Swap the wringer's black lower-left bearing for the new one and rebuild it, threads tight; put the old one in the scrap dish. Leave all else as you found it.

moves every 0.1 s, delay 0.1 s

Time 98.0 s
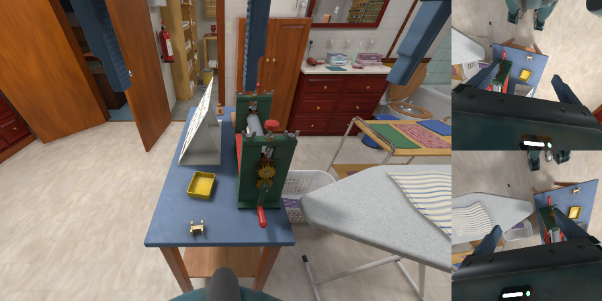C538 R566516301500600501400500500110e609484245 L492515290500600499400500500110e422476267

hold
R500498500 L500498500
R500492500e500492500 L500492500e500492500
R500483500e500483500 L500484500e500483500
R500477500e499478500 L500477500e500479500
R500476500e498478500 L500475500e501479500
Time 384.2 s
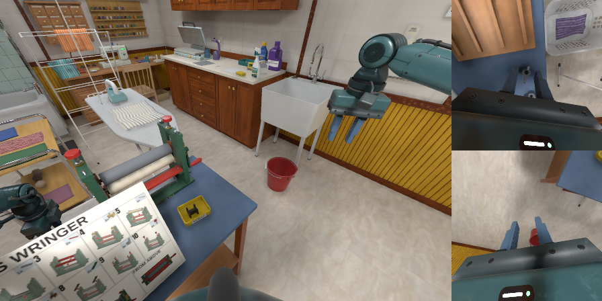C538 R580570350500600500403500526034e614529285 L354659327500600500462500592033e379561270

hold
L500500500500501500477
hold
hold
hold
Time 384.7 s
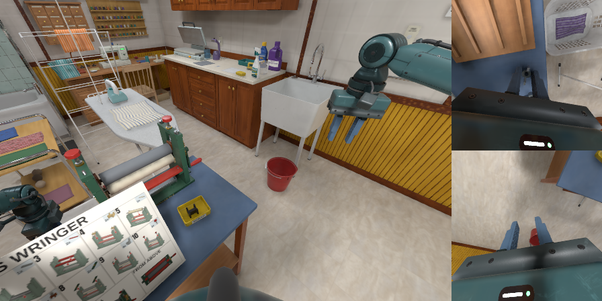C538 R580570350500600500403500526034e614529285 L354659327500600500463500593017e379561270

hold
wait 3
L500490499500501500500
L501478500500504500500
L504466501500509499500
L507457501500513499500
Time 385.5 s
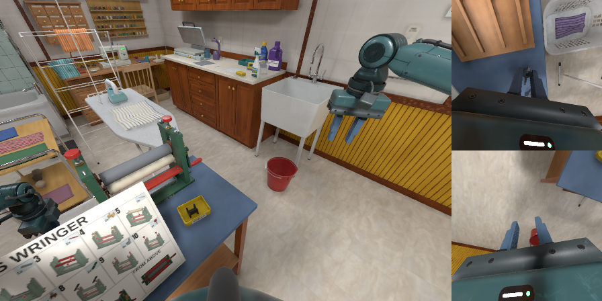C538 R580570350500600500403500526034e614529285 L354652327500600500467500594017e375555267

L510452502500515500500
L514452503499515500500
L516452503499515500500
L518453504500515499500
L519454504500515499500
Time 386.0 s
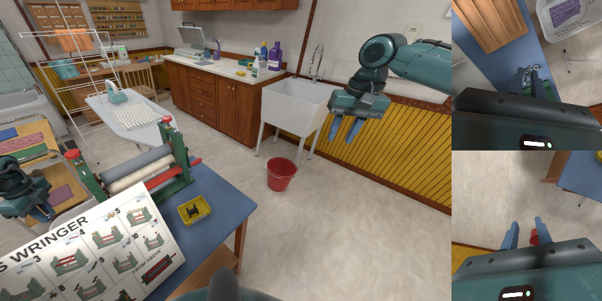C538 R580571350500600500403500526034e614529285 L361625329500600500496500600017e370545257

L520455504499515500500
L522455505499515500500
Re500500499 L524456506500515499500e500488501
L525457505500515499500
L526457505499515500500
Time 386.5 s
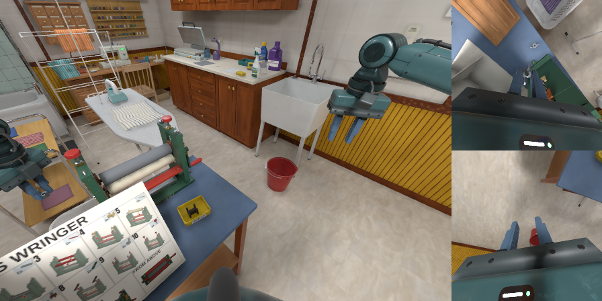C538 R580570350500600500403500526034e614528284 L373599331500600500525500597017e369538256

L528457506499515500500
L529459507500515500500
L531462507500515500500
L533465506500515499500
L532474506500513499500
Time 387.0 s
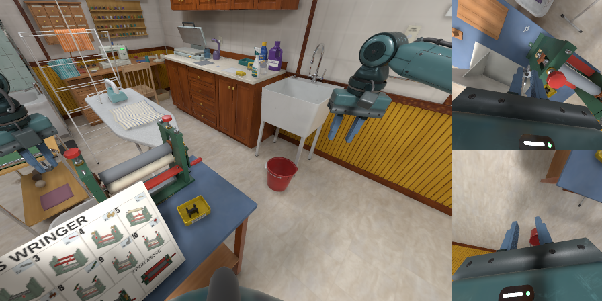C538 R580570350500600500403500526034e614528285 L389577334500600500552500585017e372533262

L528485506500510500500
L523499505499509500500
L517512503499508500500e503499506
L510519502500507499500e501502503
L505519501501506499500e499503499
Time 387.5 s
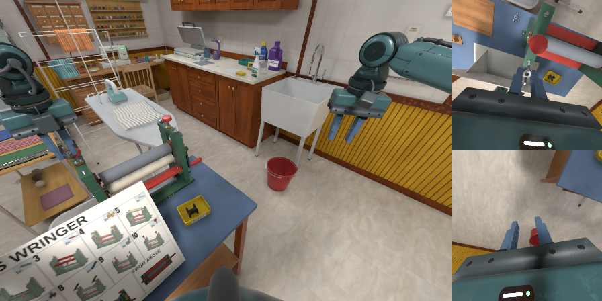C538 R579570350500600500403500526034e614528284 L402575336500600499567501574017e375531267

L502515500500504500500
L501510500500503500500
L500505500
hold
hold
